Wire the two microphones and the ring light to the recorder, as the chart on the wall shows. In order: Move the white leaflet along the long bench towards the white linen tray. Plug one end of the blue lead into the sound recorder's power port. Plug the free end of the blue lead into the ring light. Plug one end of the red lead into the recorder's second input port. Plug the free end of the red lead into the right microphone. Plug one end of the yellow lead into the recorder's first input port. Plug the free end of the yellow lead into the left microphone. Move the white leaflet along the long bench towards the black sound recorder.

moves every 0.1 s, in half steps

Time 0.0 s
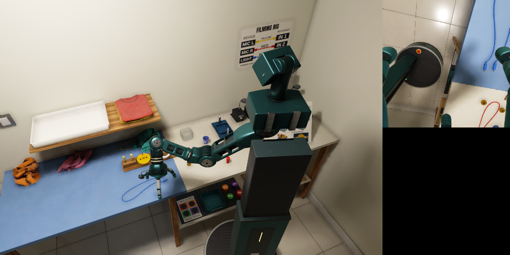C543 R458787459500600500497500600148t500416653i573542653m427542653e520751472

hold
R494502499501492507500t500506500i495497500m505497500
R485506494502478516500t500512500i490494500m510494500
R475512491505462526500i490494500m510494500
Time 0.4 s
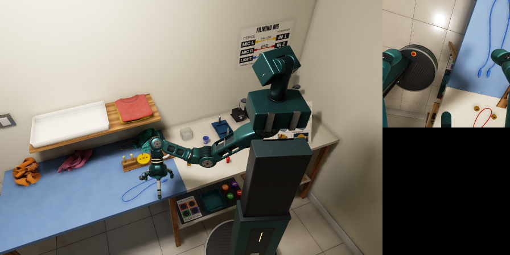C543 R455788459492600501485498599135t500424653i566538653m434538653e520751471

R466516489507448538500t500509500i491495500m509495500
R463516488508440542500t500506500i491495500m509495500
R464514490509438544500t500505500i491495500m509495500
R467510493509438544500t500505500i491495500m509495500
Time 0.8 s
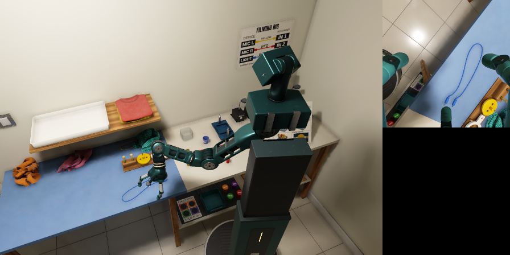C543 R447791456461592496446481582113t500433653i555532653m445532653e522753470

R471504492508436542500t500507500i491495500m509495500
R475500494509436541500t500508500i490494500m510494500
R479494496509436541500t500508500i490494500m510494500
R482490496509434541500t500508500i490494500m510494500
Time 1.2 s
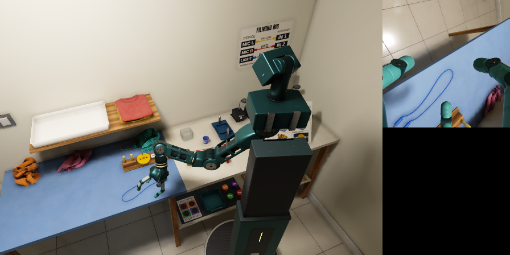C543 R441790455441577476424456547090t500442653i544525653m456525653e525756471

R488488497511434540500t500508500i490494500m510494500
R492484499512434539500t500508500i490494500m510494500
R494480499512434539500t500508500i495497500m505497500
R499478498512434539500t500511500i496498500m504498500
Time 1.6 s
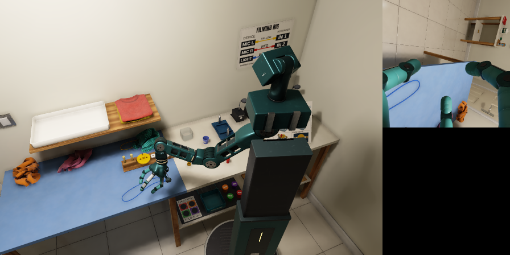C543 R439787454438563454426433509070t500450653i535520653m465520653e525756474

R502478499512436539500t500512500
R504476499512434539500t500506498i489494497m511494497
R504474499512434539500t500502500i499500500m501500500
R504474499514434540500t500504499i497498499m503498499
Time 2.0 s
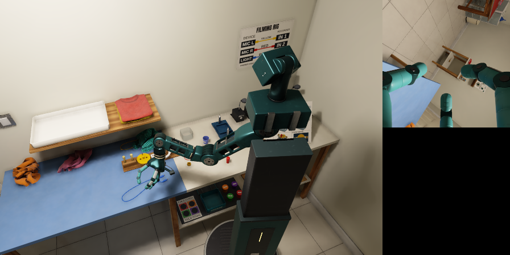C543 R440780453452551428460415467056t500459652i529517652m471517652e523754477

R506474501515436539500t500502501i505503501m495503501
R507474499515436539500i503502500m497502500
R507474499515436539500
R508474501515436539500
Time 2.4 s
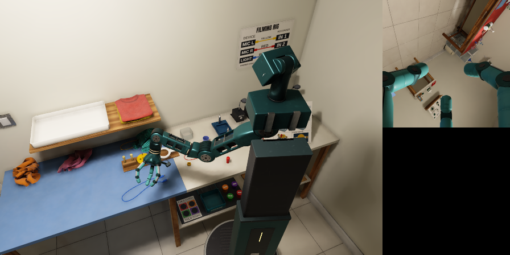C543 R442775453474549417501414449060t500462653i533519652m467519652e520750479

R508474501515436539500
R507474502515436539500
R507476502517436538500
R506476501517436538500
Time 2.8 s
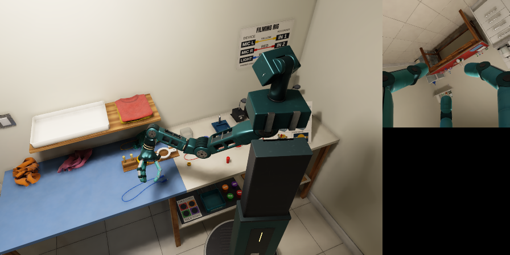C543 R444769453503556417556430455060t500462653i533519652m467519652e515744480

R506476498515436539500
R504478499513442536500
R503482500511450530500
R503488500510462523500
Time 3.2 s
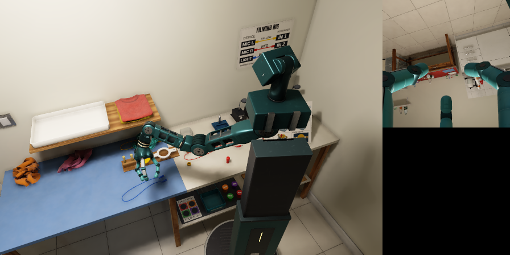C543 R445765453521567429585451479060t500462653i533519652m467519652e511738480

R501492502507474515500
R500494500503486510500
hold
hold
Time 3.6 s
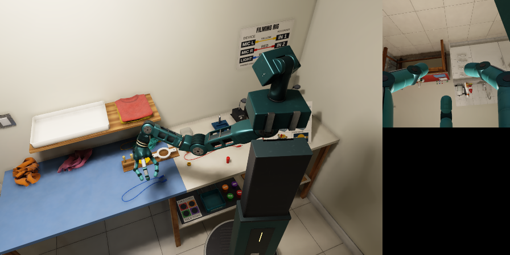C543 R445765453523570432589457486060t500462653i533519652m467519652e510737479

hold
B500500498
B500500492
B500500484
B500500477
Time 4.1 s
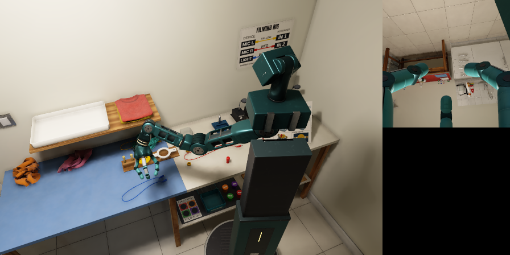C543 R446765457521570432589457484060t500462653i533519652m467519652e511737481

R502500503 B500500470
B500500462
B500500455
B500500450
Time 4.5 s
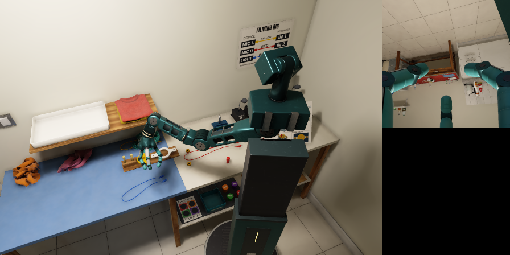C543 R448765472514570430587457474060t500462653i533519652m467519652e515737489

B500500444
R501500502 B500500438
B500500434
B500500430
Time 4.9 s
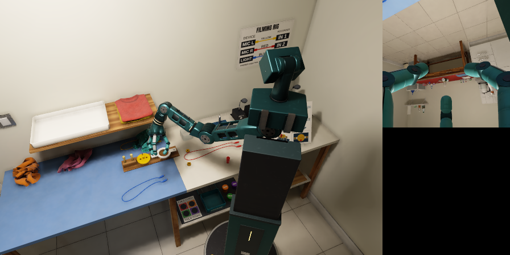C543 R455765497500570428580457458060t500462653i533519652m467519652e524737501

B500500426
R500498500 B500500423
B500500420
B500500419
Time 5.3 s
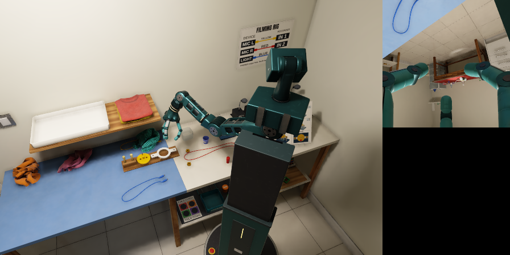C543 R470765525483570430568457441060t500462653i533519652m467519652e538737513

B500500418
B500500418
B500500418
R502500499 B500500420
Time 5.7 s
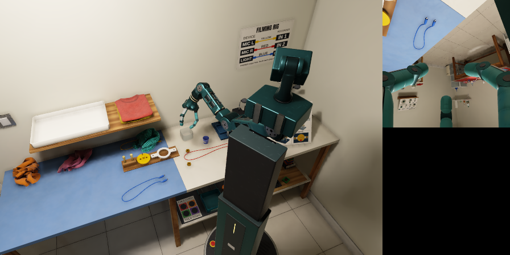C543 R493765551466570437551457426060t500462653i533519652m467519652e556737522

B500500421
B500500424
B500500428
B500500432
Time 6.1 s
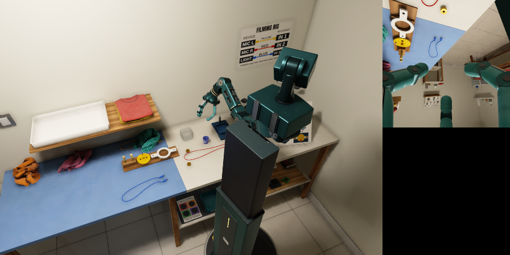C543 R520765569453570446532457416060t500462653i533519652m467519652e575737526

B500500436
B500500441
B500500448
R497500500 B500500453
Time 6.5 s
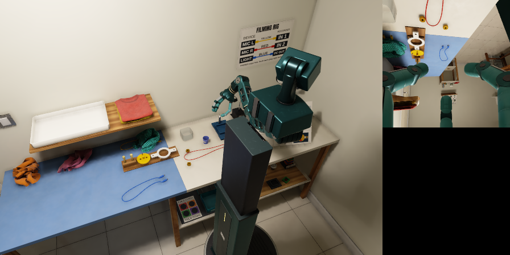C543 R544765578443570456517457411060t500462653i533519652m467519652e589737526

B500500460
B500500466
B500500474
B500500481
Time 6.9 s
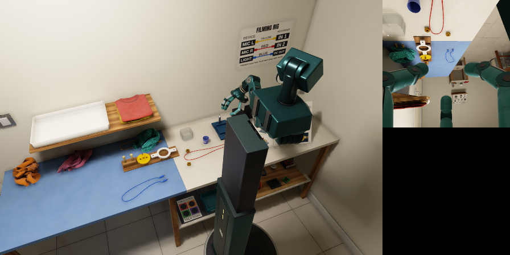C543 R558765581439570462507457410060t500462653i533519652m467519652e598737525

B500500489
R497500500 B501500496
B506500501
B514500503
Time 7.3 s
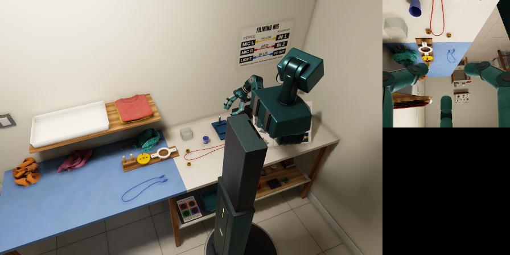C543 R561765582439570463505457410060t500462653i533519652m467519652e600737524

B524500504
B533500505
B541500506
B549500508
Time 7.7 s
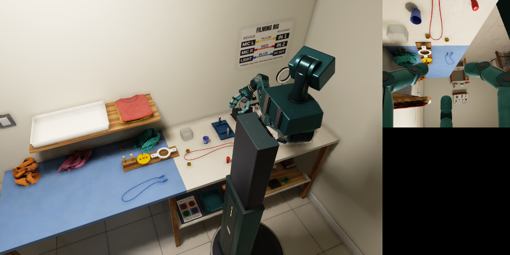C543 R572765585439570463506457410060t500462653i533519652m467519652e612737528

B555501509
B559501510
B564501509
B567500508
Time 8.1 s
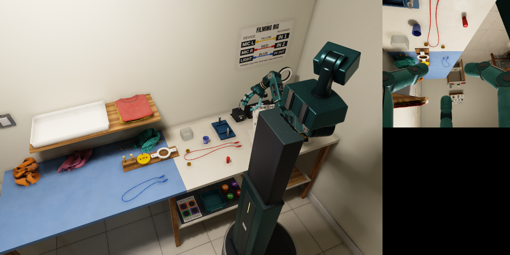C543 R593765591440570461509457410060t500462653i533519652m467519652e635737536

B568501509
B567501511
B566501509
B563500508
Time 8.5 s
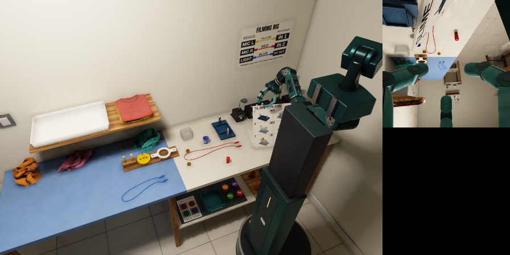C543 R618765600441570459512457410060t500462653i533519652m467519652e661737545

B558500508
B553500508
B547500508
B539500507
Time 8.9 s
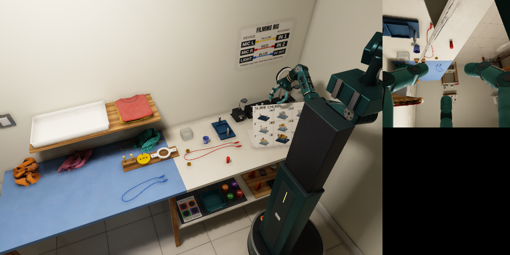C543 R636765606442570458514457411060t500462653i533519652m467519652e682737553

B531500505
B522500503
B512500502
hold
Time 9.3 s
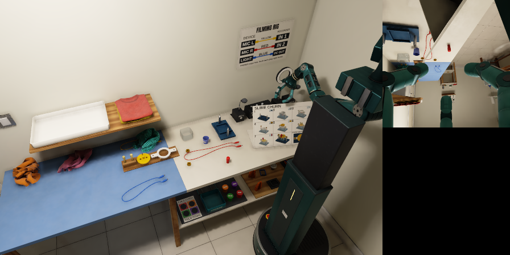C543 R647765610442569457515457411060t500462653i533519652m467519652e691737557

hold
hold
hold
hold
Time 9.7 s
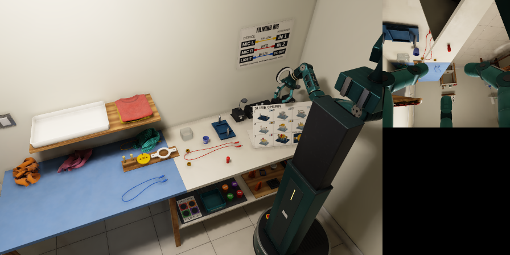C543 R645765610443570457515457411060t500462653i533519652m467519652e691737557

R513506507504502502500
R524514514510504503500
R536522523515506503500
R544528527520506502500
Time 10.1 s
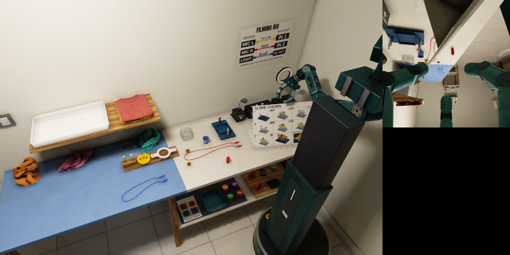C543 R650768613441572463513464408060t500462653i533519652m467519652e694740555

R543538520518506504500
R536546507515506503500
R522556493
R508558481
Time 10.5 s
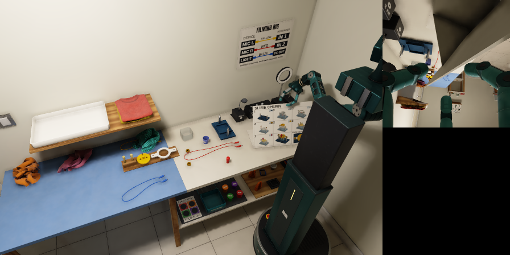C543 R658776616438574473510474404060t500462653i533519652m467519652e698747550

R501546479
R500530484
R499514493
hold
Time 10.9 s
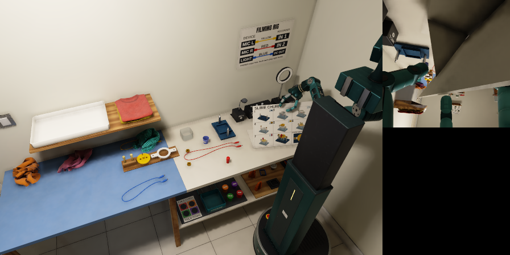C543 R658785612438574473510474404060t500462653i533519652m467519652e699752546

hold
Rt500504499i498499500m502499500
Rt500506499i496498500m504498500
Rt500505500
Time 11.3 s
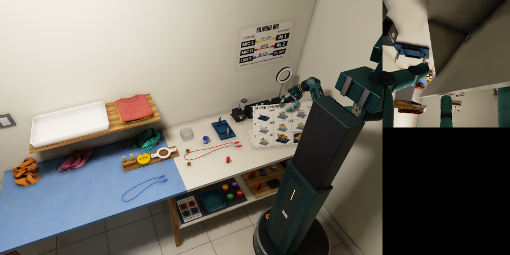C543 R658785612438574473510474404056t500465652i532518652m468518652e698752546

Rt500504500i496498500m504498500
Rt500504500i496498500m504498500
Rt500505500i496498500m504498500
Ri496498500m504498500
